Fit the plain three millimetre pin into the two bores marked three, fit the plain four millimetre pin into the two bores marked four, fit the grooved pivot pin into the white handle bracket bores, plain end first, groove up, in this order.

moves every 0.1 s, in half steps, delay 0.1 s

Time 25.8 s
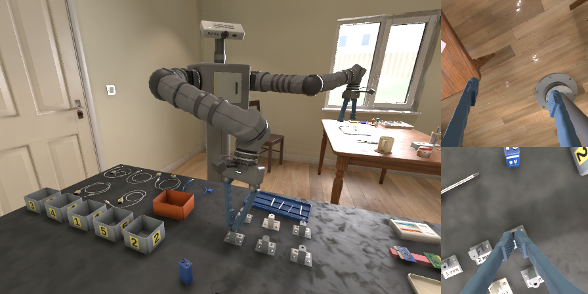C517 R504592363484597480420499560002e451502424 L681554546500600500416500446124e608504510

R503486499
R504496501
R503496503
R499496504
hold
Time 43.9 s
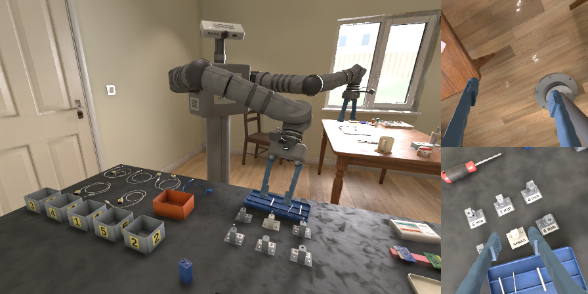C517 R535580380471587461420500560050e480495430 L681554546500600500416500446124e608504510

R522460529
R516472521
R509486512
hold
hold
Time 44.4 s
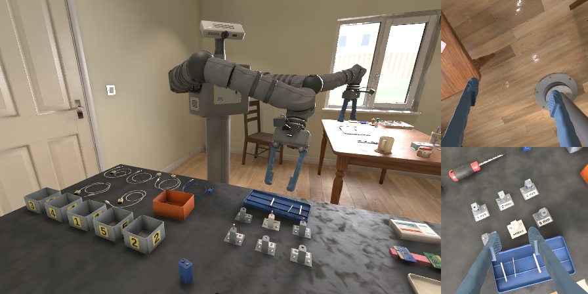C517 R539573385472588462420500560050e481489431 L681554546500600500416500446124e608504510

R500500500
hold
hold
hold
hold
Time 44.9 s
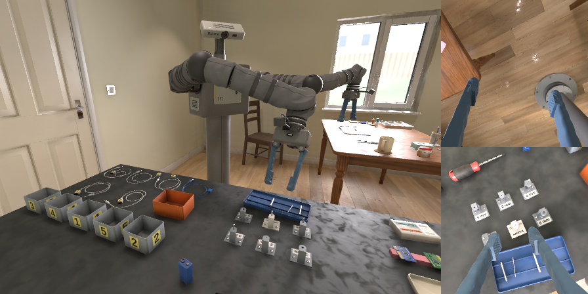C517 R539573385471588462420500560050e481489431 L681554546500600500416500446124e608504510

hold
hold
hold
hold
hold
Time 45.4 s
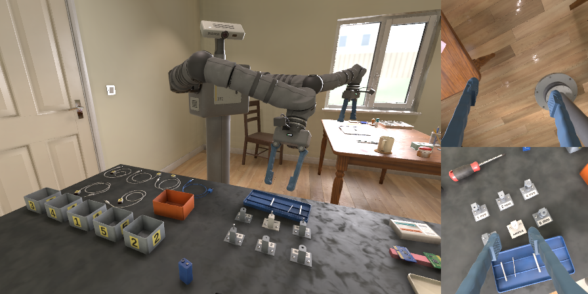C517 R539573385471588462420500560050e481489431 L681554546500600500416500446124e608504510

done
